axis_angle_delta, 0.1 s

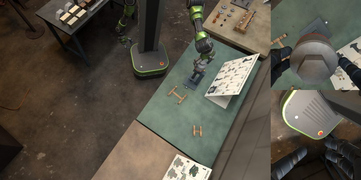R 100 -253 645, -4 54 -84, -72 57 40, 29, tips 0 -24 145, 12 23 147, -12 23 146. L 669 213 1021, 2 2 -100, -5 100 2, 77, tips 0 47 145, 12 -47 147, -12 -47 147. Base. Camera 1236 -357 2042, -40 5 -92, 16 99 -2

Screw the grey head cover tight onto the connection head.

right position: 0.0 0.0 0.0; gripper: 2.9; index: 0.0 0.0 0.0; middle: 0.0 0.0 0.0
left position: -0.4 0.0 0.0; rotation: -0.02 0.02 1.00 28.4; gripper: 7.0; thumb: 0.0 -0.3 0.0; index: 0.0 0.1 0.0; middle: 0.0 0.5 0.0
base: 0.0 0.0 0.0
